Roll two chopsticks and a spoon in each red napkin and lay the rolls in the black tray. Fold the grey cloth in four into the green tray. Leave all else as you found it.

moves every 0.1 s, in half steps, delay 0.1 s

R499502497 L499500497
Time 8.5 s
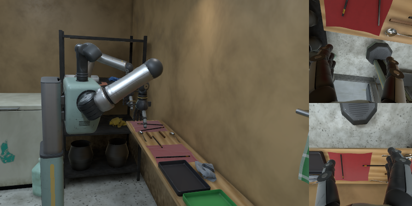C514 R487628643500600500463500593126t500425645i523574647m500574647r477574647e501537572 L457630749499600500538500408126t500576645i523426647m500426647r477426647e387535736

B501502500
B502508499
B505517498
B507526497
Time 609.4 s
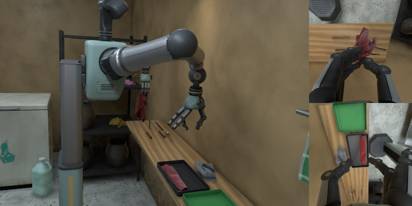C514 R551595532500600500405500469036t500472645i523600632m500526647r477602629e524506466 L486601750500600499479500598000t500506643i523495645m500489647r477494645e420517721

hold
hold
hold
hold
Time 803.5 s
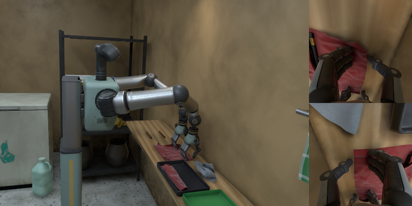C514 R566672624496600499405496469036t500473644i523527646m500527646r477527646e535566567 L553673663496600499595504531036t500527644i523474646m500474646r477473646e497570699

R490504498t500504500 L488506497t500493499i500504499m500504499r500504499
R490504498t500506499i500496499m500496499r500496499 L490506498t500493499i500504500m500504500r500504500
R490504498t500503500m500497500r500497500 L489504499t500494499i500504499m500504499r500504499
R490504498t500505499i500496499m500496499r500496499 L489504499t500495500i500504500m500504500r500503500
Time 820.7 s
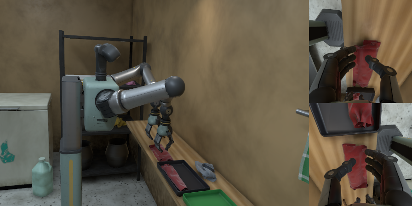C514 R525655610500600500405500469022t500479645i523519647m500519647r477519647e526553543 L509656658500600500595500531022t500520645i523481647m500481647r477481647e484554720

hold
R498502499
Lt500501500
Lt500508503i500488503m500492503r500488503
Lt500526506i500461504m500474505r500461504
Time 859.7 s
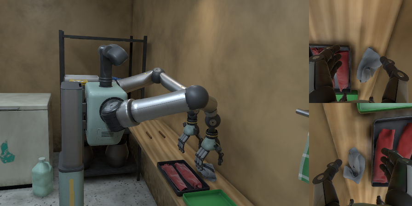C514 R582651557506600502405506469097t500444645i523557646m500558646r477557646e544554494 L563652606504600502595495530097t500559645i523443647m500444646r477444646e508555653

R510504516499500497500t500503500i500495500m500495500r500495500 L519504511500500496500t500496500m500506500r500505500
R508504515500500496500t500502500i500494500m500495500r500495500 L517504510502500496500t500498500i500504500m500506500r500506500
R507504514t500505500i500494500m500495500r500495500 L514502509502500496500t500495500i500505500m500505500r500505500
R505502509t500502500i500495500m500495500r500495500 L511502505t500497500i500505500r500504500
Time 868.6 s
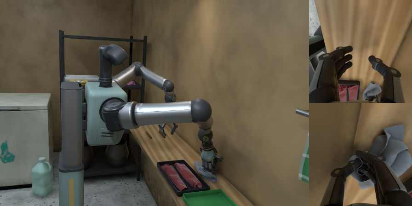C514 R592670582531592524428540443000t500493645i523497644m500509649r477500644e550569500 L532650660500600499595500530041t500530645i523472646m500471647r477472646e473552698

hold
R496494498
R493488497
R492484494
R492482494
R491480496
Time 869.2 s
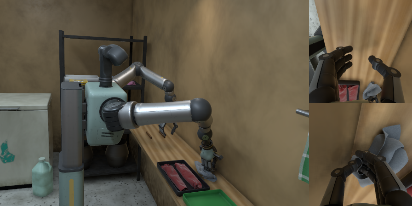C514 R591667581532592524428540443000t500493645i523497644m500509649r477500644e549568499 L532650660500600499595500530041t500530645i523472646m500471647r477472646e473552698

R489478495
R489476495501502503500
R488474497499504506500
R487474498497508507500
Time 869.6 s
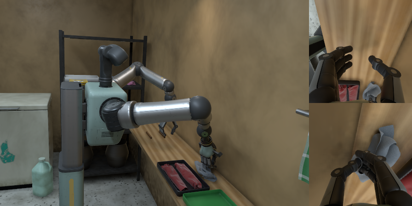C514 R590662580531592524428540444000t500494645i523497644m500509649r477500644e548565497 L532650660500600499595500530041t500530645i523472646m500471647r477472646e473552698

R487472500496512509500
R486472502497514512500
R487474500497514512500
R487478498496512509500
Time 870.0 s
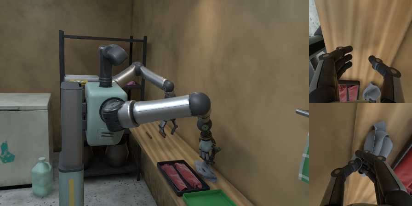C514 R587656580526594520421533449000t500494645i523497644m500509649r477500644e547561499 L532650660500600499595500530041t500530645i523472646m500471647r477472646e473552698

R489482499497510507500e497478516
R494488499497506505500e498486513
Re500496504
hold
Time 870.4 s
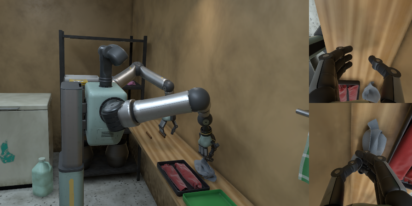C514 R585652580522596516415527454000t500494645i523497644m500509649r477500644e547558502 L532649660500600499595500530041t500530645i523472646m500471647r477472646e473552698

hold
hold
hold
R497496501 L496496498
R497486501e500486500 L498486499e502480496
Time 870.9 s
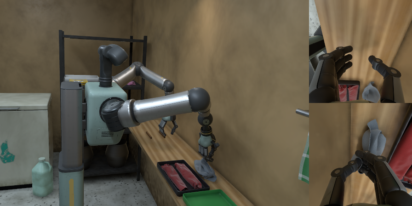C514 R585652580522596516415527454000t500494645i523497644m500509649r477500644e547558502 L532649660500600499595500530041t500530645i523472646m500471647r477472646e473552698

R498476499e500472500 L498476499e502468496
R498468499e500464500 L498466499e503462499
R498458499e500458500 L498458499e501458498
R498450499e498454499 L498450499e499454497
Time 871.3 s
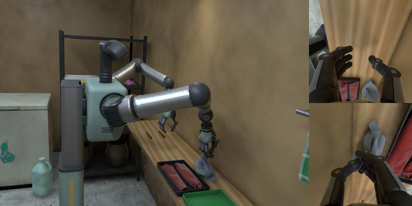C514 R585644580522596516415527454000t500494645i523497644m500509649r477500644e547550502 L532641660500600500595500530041t500530645i523472646m500471647r477472646e473543698

R498452499e498456499 L498452499e498458499
R498460499e500460500 L498460499e500460500
R498462499e500460500 L498462499e503460499
R498460499e500458500 L498462499e503458499
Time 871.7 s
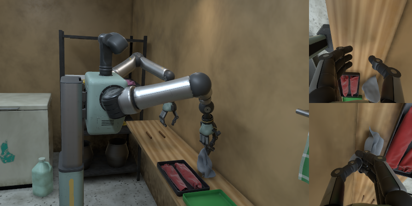C514 R585635580522596516415527454000t500494645i523497644m500509649r477500644e547543502 L532633660500600499595500531041t500530645i523472646m500471647r477472646e472536698

R498460499e500458500 L498460499e503458499
R498458499e500458500 L496458498e501458498
R498462499e500460500 L496462498e501460498
R498460499e500458500 L498460499e501460498
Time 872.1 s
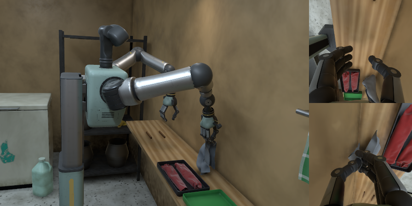C514 R585626580522596516415527454000t500494645i523497644m500509649r477500644e547534502 L531623660500600500595500530041t500530645i523472646m500471647r477472646e472527698

R498462499e500460500 L498462499e503460499
R498462499e500460500 L498462499e503460499
R498460499e500458500 L498460499e503458499
R496460498e500458500 L498460499e503458499
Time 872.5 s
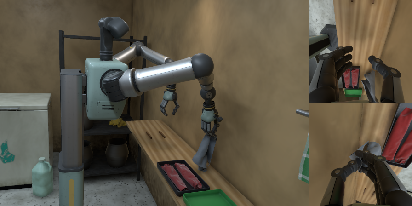C514 R585616580522596516415527454000t500494645i523497644m500509649r477500644e547523502 L532613660500600500595500530041t500530645i523472646m500471647r477472646e472516698

R496458498e500458500 L498460499e501458498
R498460499e500458500 L498460499e501460498
R498462499e500460500 L498460499e501460498
R498464499e500462500 L496464498e503462499
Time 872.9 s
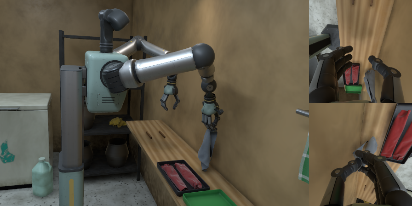C514 R585607580522596516415527454000t500494645i523497644m500509649r477500644e547514502 L532604660500600499595500530041t500530645i523472646m500471647r477472646e472507698

R498462499e500460500 L496462498e503460499
R498464499e500460500 L498464499e503460499
R498468499e502462501 L498468499e504462500
R498476499e502470501 L498478499e505470498
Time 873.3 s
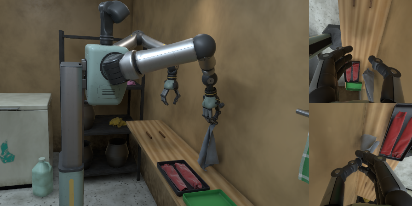C514 R585599580522596516415527454000t500494645i523497644m500509649r477500644e547507502 L532597660500600500595500530041t500530645i523472646m500471647r477472646e472500698

R498488499e502484501 L498488499e503482499
Re500496500
hold
hold
